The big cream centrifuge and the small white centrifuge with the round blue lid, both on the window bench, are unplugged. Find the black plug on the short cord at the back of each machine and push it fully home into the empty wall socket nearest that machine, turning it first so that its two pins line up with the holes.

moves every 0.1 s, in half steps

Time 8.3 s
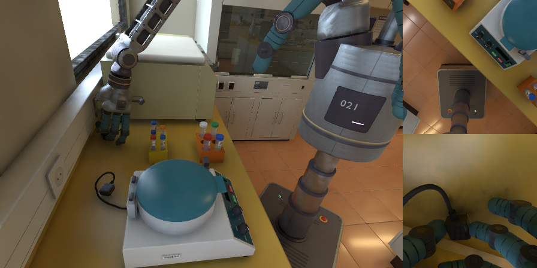C532 R410638453474596491553507415031t500451731i537539734m500510731r463471685e504473492 L554525345500600500420500560202t500620732i537383734m500383734r463383734e648385378

hold
hold
R513482500
R519468500499500502500
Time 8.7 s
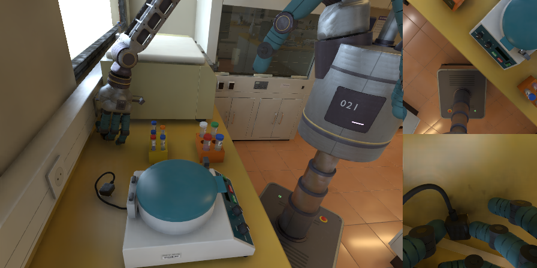C532 R410638452474596491553507415031t500451731i537539734m500510731r463471685e504472492 L554525345500600500420501560202t500620732i537383734m500383734r463383734e648385378

R524454504497504509500
R529454508494508517500
R526464509491510520500
R524478504492508518500
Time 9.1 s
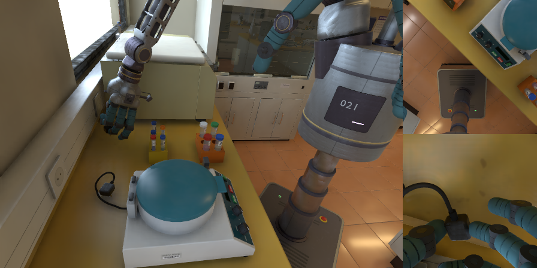C532 R414629454463592488548508413031t500451731i537539734m500510730r463471685e506456485 L554525345501600500420501560202t500620732i537383734m500383734r463383734e648385378

R518486504493508514500 L503498499
R515484505495510515500
R514478507493512521500e520496376
R516472508492514529500e523512366
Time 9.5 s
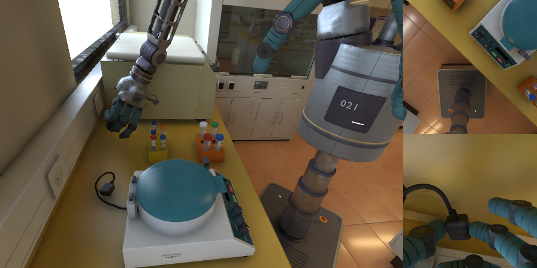C532 R417627455451585484541507409031t500451731i537539734m500510730r463471685e509450466 L554525345501600500420501560202t500620732i537383734m500383734r463383734e648385378

R518466510491514537500e523526379
R518466510490516541500
R518468510490516541500 L503496503
R517470512489514543500
